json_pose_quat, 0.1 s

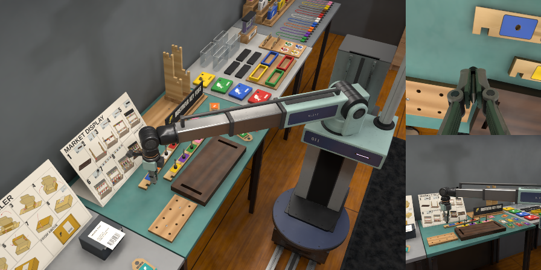R 649 -585 892, 0 1 -100, -97 -25 0, 6. Base. Camera 1497 107 2148, -64 -35 -68, -48 87 0
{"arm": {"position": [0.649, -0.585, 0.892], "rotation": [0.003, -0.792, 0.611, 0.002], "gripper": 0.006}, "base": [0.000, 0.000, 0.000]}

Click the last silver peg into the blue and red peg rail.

{"arm": {"position": [0.604, -0.635, 0.874], "rotation": [0.002, -0.792, 0.611, 0.002], "gripper": 0.000}}
